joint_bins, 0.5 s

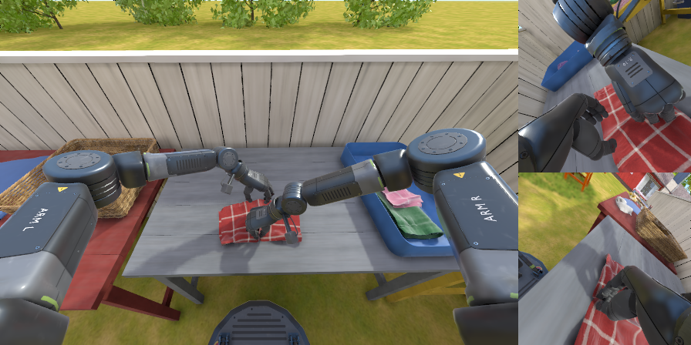R joints 95 23 -127 104 96 -18 -18, 367 4 796, 0 -1 -100, 0 100 -1, 0, tips 15 37 125, 22 50 126, 5 50 125, -12 48 122, -28 49 109. L joints 86 24 -103 81 114 -45 -47, 482 4 844, -1 1 -100, 0 100 1, 42, tips 15 -18 124, 21 -76 125, 4 -76 125, -12 -76 121, -28 -78 109. Torso joints 291. Base. Head 0 43. Camera 97 0 1384, 70 0 -71, 0 -100 0

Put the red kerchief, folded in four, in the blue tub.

135 132 133 134 132 122 129 0 128 128 128 128 128 128 128 128 128 128 128 128 128 128 128 128 128 128 128 128 128 128 112 128 128 128 128 128 128 128 128 128 128 128 128 128 128 128 128 128 128 128 128 128
